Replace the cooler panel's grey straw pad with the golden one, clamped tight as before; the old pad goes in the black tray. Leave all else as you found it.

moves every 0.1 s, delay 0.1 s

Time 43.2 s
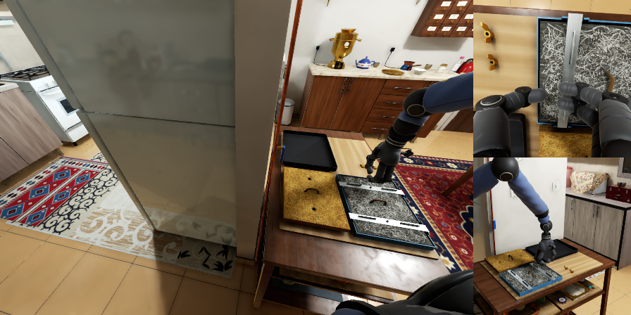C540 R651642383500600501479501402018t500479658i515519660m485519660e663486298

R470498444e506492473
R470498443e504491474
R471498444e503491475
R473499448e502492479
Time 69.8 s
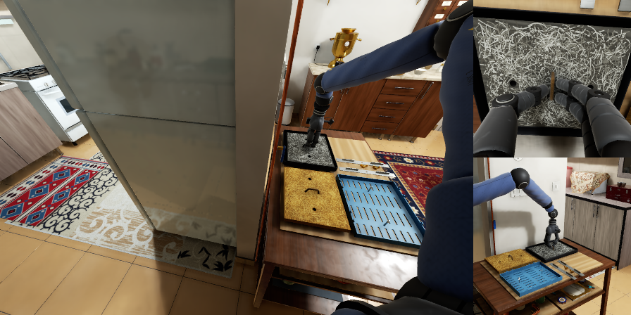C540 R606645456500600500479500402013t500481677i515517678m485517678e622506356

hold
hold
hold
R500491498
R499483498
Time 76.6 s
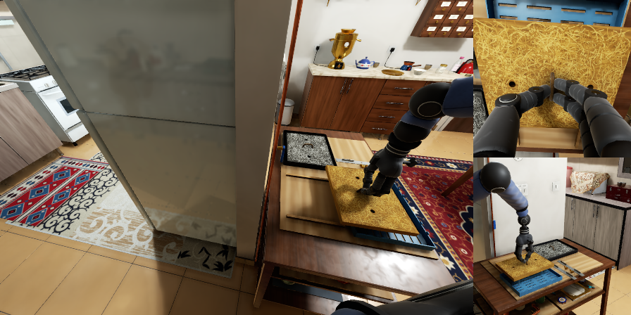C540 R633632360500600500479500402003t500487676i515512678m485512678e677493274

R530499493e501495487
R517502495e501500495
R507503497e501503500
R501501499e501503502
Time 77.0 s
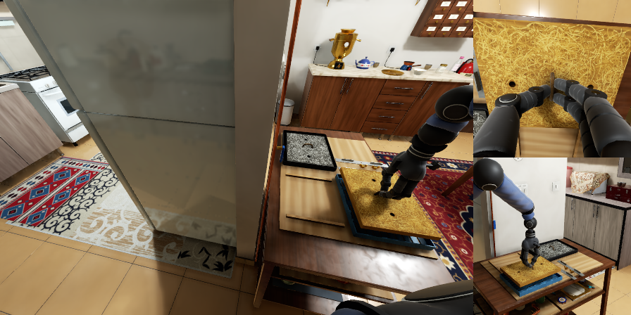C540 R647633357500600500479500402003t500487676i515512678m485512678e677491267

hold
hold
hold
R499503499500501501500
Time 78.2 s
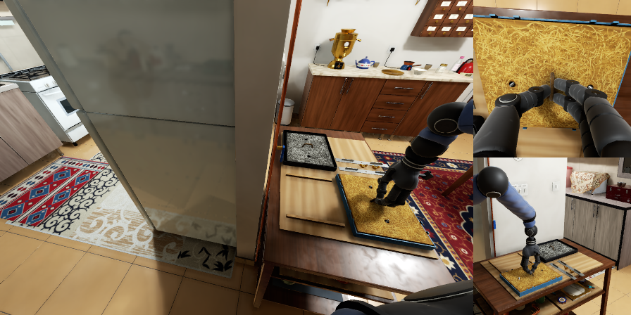C540 R648645357499600500478500403003t500487676i515512678m485512678e679498271

Rt500499500i500501500m500501500
R499498499t500498500i500502500m500502500
Rt500497500i500503500m500503500
Rt500496500i500504500m500504500
Rt500495500i500506500m500505500
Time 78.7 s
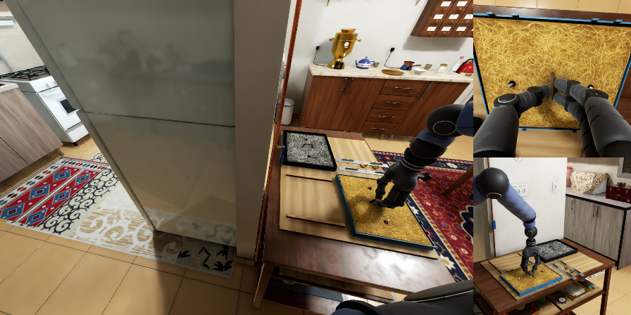C540 R648646357499600500478500403007t500484677i515514678m485514678e680499271

hold
hold
hold
hold
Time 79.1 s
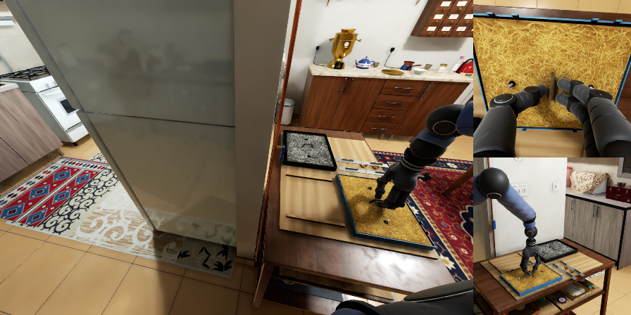C540 R648646357499600500478500403018t500479677i515520678m485519678e680499271

hold
R499491499
R499484499
R499480499
R499482499
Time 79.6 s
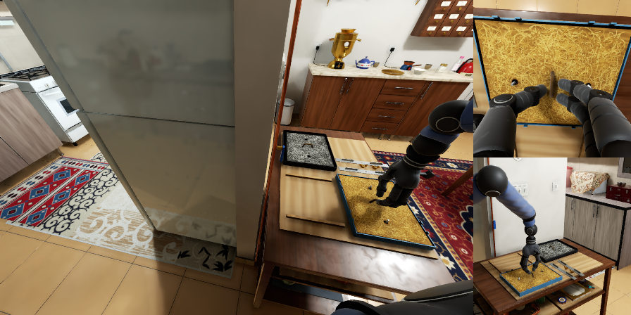C540 R648642357499600500478500403018t500479677i515520678m485519678e679496270

R499489499500500499500
R500496499
hold
hold
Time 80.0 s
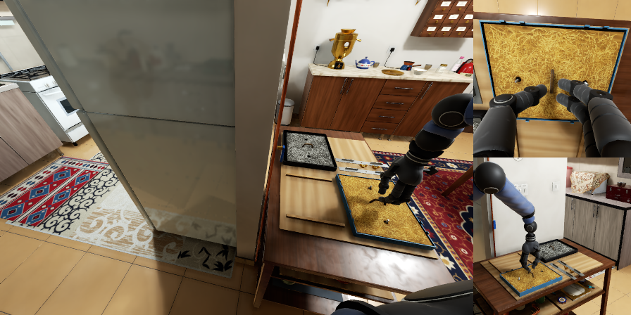C540 R648638357500600500478500402018t500479677i515520678m485519678e678494269

Rm500501500
Rt500490503i500510503m500511503
Rt500471507i500533506m500530506
Rt500444504i500549504m500555504
Rt500442497i500556497m500557498
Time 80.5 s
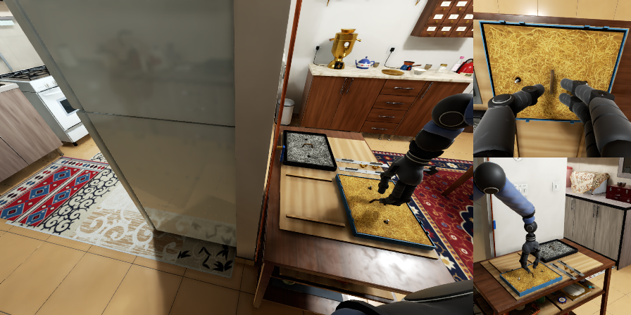C540 R648638357500600500478500403039t500469680i515531682m485530681e678494269

Rt500458493i500542494m500542494
Rt500479494i500525494m500522494
hold
Rt500497499
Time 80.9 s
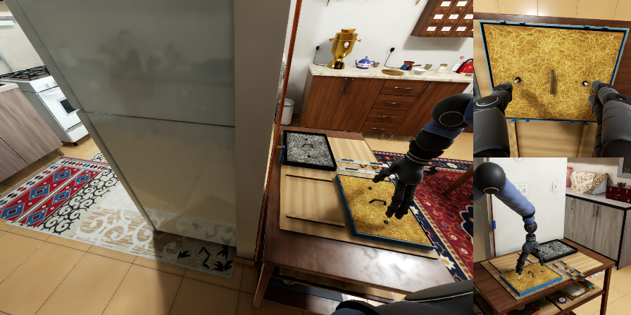C540 R648638357500600500478500403152t500411678i515587679m485587679e678494269

R499498500t500503499i500497499m500497499
R499498502t500512500i500488500m500489500
R500499505i500488500m500489500
R500499510t500511500i500489500m500489500
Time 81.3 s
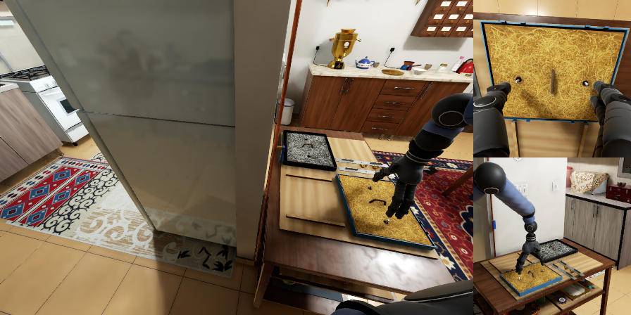C540 R648638357500600500478500403149t500413677i515585678m485585678e678494269

R500498515t500508500i500489500m500489500
R501498520t500506500i500489500m500489500
R502498524t500505500i500489500m500489500
R503498529t500506500i500489500m500489500
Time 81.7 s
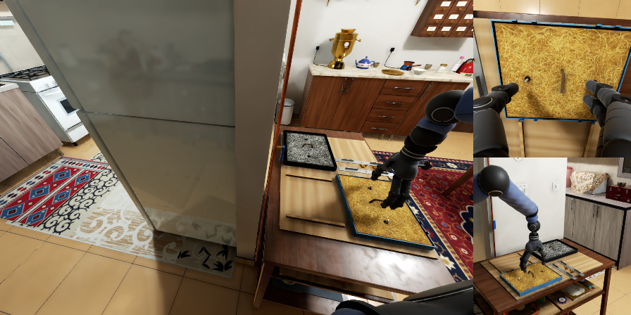C540 R648638364500600500478500403122t500426677i515570678m485570679e679497274

R503499531t500507500i500489500m500489500
R503499533t500508500i500489500m500489500e497512526
R503498534t500508500i500488500m500489500e494508528
R503498534501499500500t500509499i500488498m500489499
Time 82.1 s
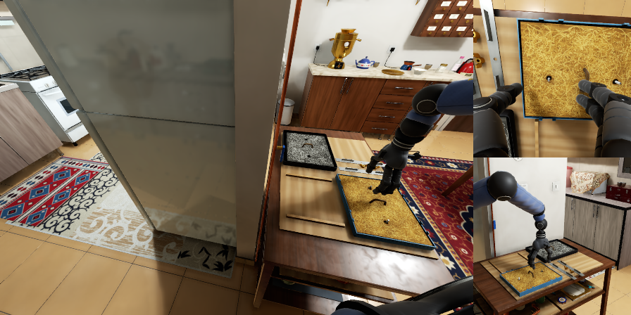C540 R650638378500600500478500403101t500433677i515557678m485557678e678502284

R503498534t500509499i500488493m500489494
R503498533t500509500i500488487m500488489
R503498533t500509500i500488484m500487483
R503498532t500510497i500489488m500489487
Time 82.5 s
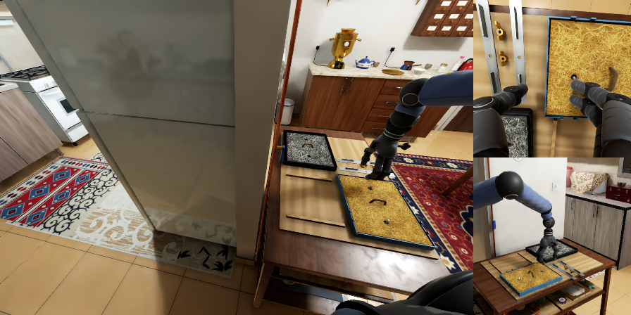C540 R652638393500600499479499402075t500444677i515541671m485542673e673503297

R503499531t500511491i500490494m500490493
R502503526t500512486i500490499m500490498
R502507522t500513485i500489500m500488499
R501510515t500511490i500495500m500495500
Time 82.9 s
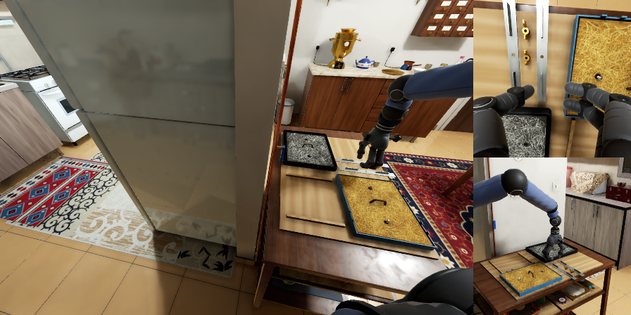C540 R653639407500600499479499402048t500458669i515528660m485529660e666502309

R501512509t500508495i500495500m500495500
R500513505t500506499m500497500
R500513502t500505500
R499510500t500506500
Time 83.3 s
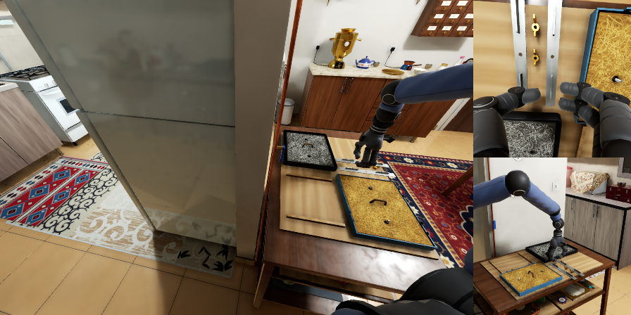C540 R654645412500600500479500402028t500470658i515521660m485521660e663504315

R499506499t500506500
R499502499t500505500
Rt500501500i500499500m500499500
Rt500502499i500497499m500497499
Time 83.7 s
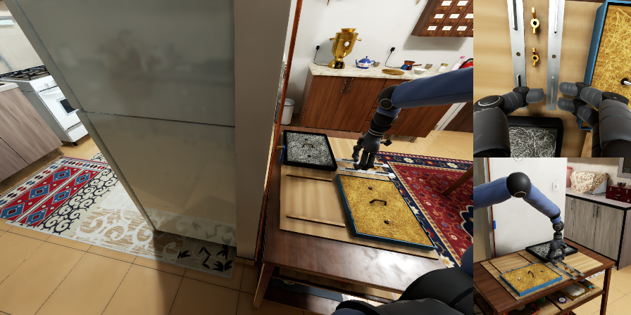C540 R654649413500600500479500402020t500477659i515520660m485520660e663506316

Rt500501500i500499500m500499500
Rt500502500i500501500m500501500
R500504498
R500510498500499500500
R500514498
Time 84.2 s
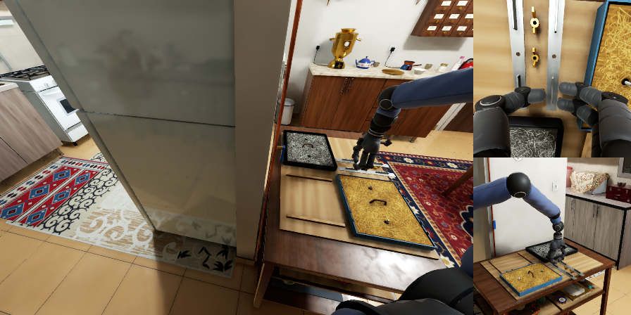C540 R654650413500600500479500402018t500479658i515519660m485519660e664506317

R500514499
R500512499
R499509498
R499504498
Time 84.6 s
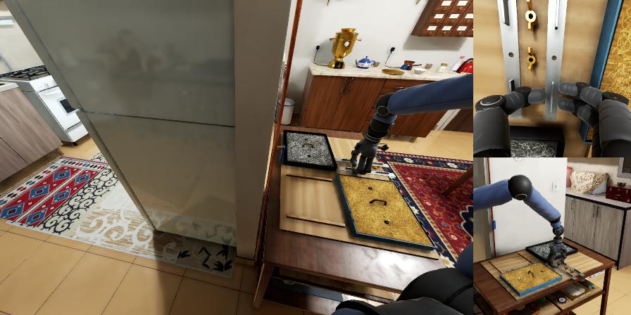C540 R654657413500600500480500402018t500479658i515520660m485520660e663509319

hold
hold
Rt500505500i500495500m500495500
hold
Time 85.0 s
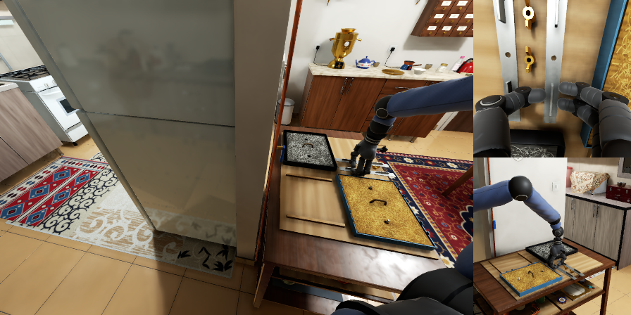C540 R654658412500600500480500402018t500479658i515520660m485520660e663510319

Ri500495500
Rt500503500i500495500m500495500
Rt500503500i500495500m500495500
Rt500503500i500495500m500495500
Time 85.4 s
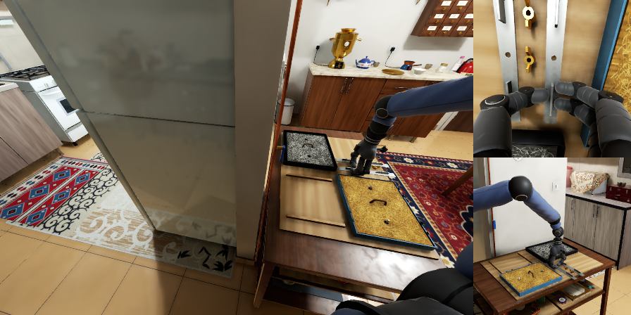C540 R654658412500600500480500402007t500484659i515513660m485514660e663510319

Rt500504500i500495500m500495500
Rt500501500i500495500m500495500
Rt500504497i500496497m500497498
Rt500509493i500493494m500493495
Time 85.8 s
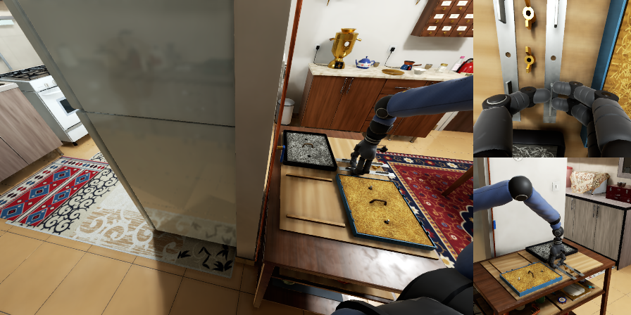C540 R654658413500600500480500402001t500486659i515509661m485509661e663510319

Rt500514490i500490492m500491493
Rt500513492i500490494
Rt500513493i500489495m500490495
hold
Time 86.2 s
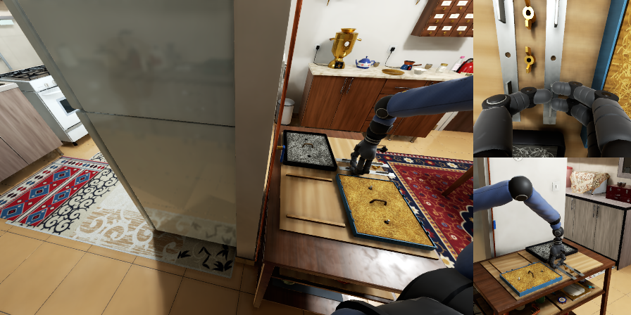C540 R654658412500600500480500402000t500488657i515509659m485509659e663510319

hold
Ri500489494
hold
R499494499
R499487499
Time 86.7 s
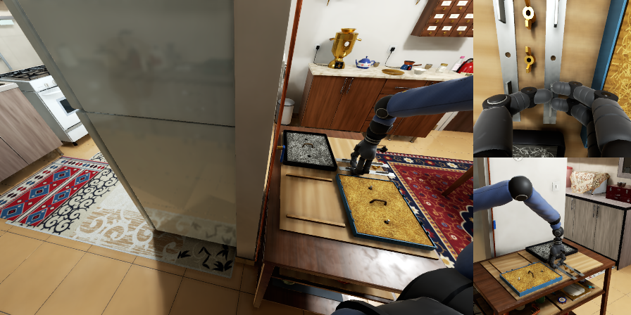C540 R654658412500600500480500402000t500488657i515508660m485509659e663510319

R499478499
R499470499
R498467494
R495469487
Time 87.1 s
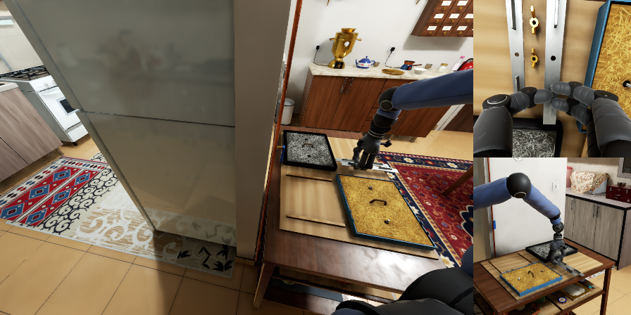C540 R654648412500600501480501402000t500488658i515509660m485509659e664506316

R491476476e511497480
R488486466e521510472
R486494459e523515470
R485497458e518511472
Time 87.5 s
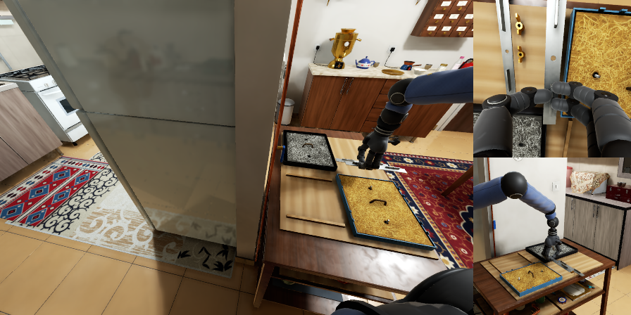C540 R650641401500600501480501402000t500488658i515509660m485509659e670505305

R485498459e508495478
R484499458e496474483
R482498451e484453486
R480498442e483452482
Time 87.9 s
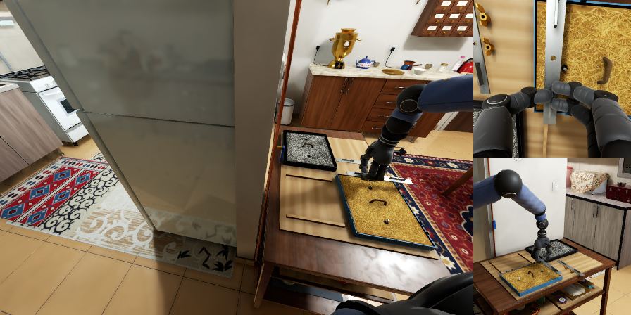C540 R643641383500600501480501402000t500488658i515509660m485509659e674501292

R480497438e494469473
R480498438e502484468
R480499441e503489470
R481499445e503492473
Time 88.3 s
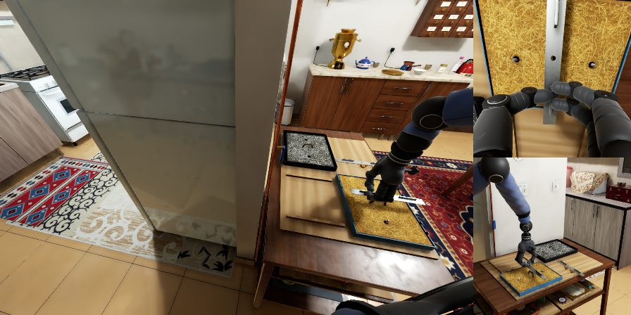C540 R635641357500600501479501402000t500488658i515509660m485509659e671485281

R483502456e507503478
R488507469e508509487
R494512484
R497514494
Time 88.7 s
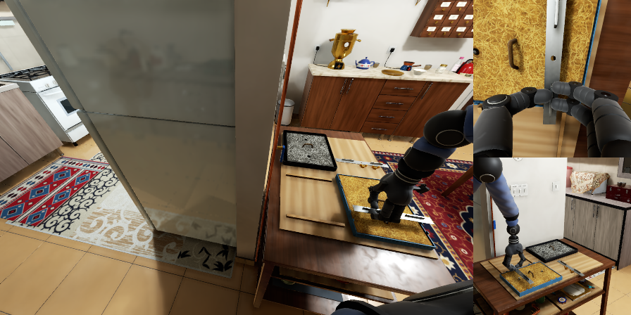C540 R629643340500600501480501402000t500488658i515509660m485509659e673484270

R499509498
hold
hold
hold
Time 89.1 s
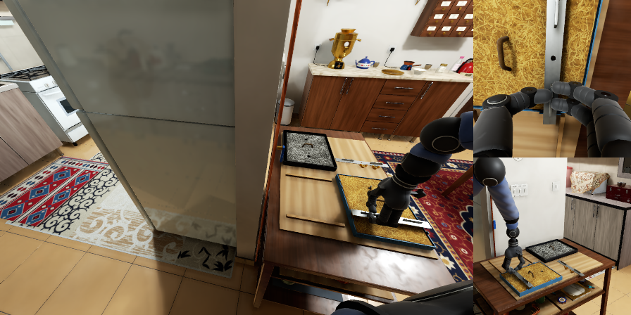C540 R629647339500600500479500402000t500488658i515509660m485509659e674487272

R499502499500501500500
R499506499
R499507499
R499507498
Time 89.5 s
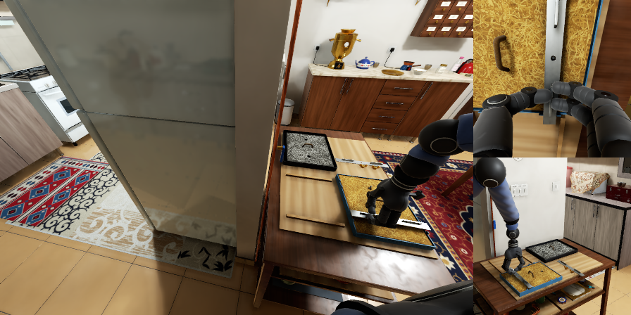C540 R629649339500600500479500402000t500488658i515509660m485509659e674488272

R498507498
R499506499t500509495i500491495m500492496
Rt500503499i500497499m500497499
Rt500499500i500501500m500501500
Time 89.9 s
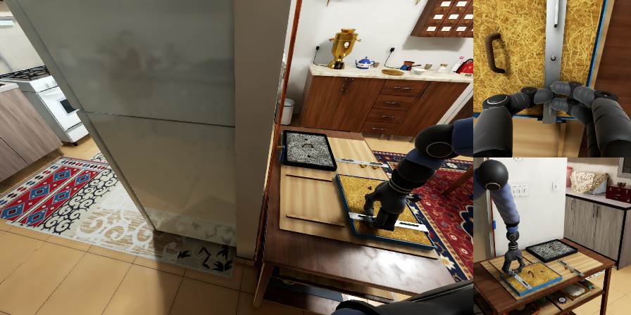C540 R629652339500600500479500402000t500488658i515509660m485509659e676492274

Rt500498500i500502500m500502500
Rt500497499i500503499m500503499
R499499499t500496499i500504499m500504499
Rt500492500i500509500m500508500
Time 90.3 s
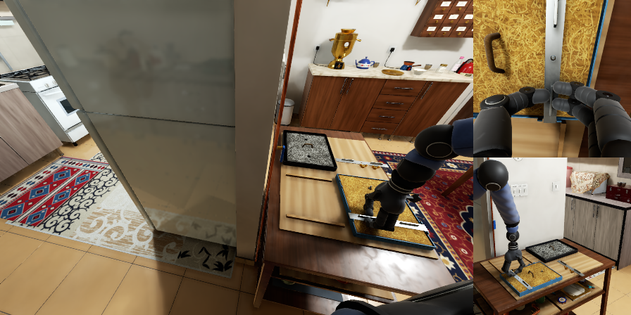C540 R629652339500600500479500402004t500485658i515511660m485511659e676492274

Rt500495501
hold
hold
Rm500501500
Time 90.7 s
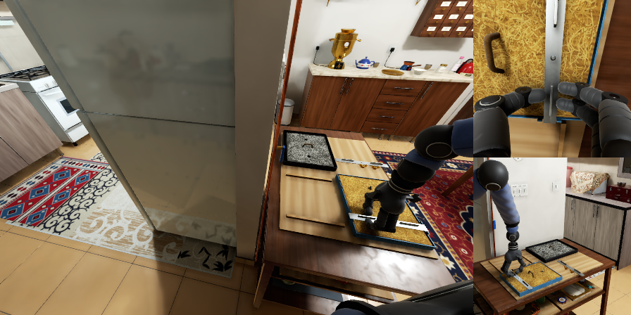C540 R628652339500600500479500402018t500479659i515519660m485519660e676492274

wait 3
R499491499
R499484500
R501480505
R504480512
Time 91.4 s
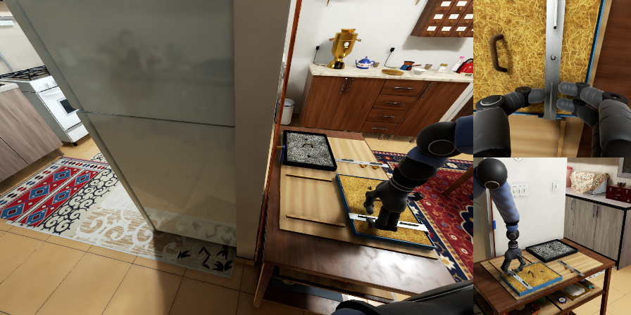C540 R628649339500600500479500402018t500479659i515520660m485519660e675489273

R508486526
R511494538
R515499546e501516526
R517499551e499516530
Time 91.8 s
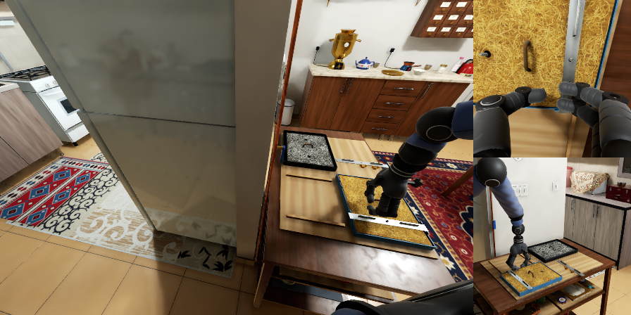C540 R632643350499600500479500402018t500479659i515520660m485519660e674489276

R516498552e499517530
R515498552e498519531
R515498549e500522528
R514498546e497518528
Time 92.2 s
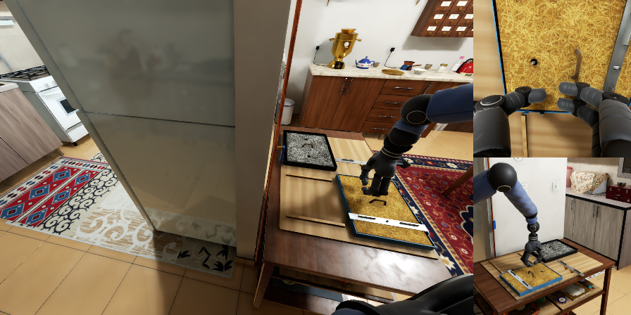C540 R639644373499600499479499402018t500479659i515520660m485519660e673495289

R514498544
R514498544
R514498545
R515498547
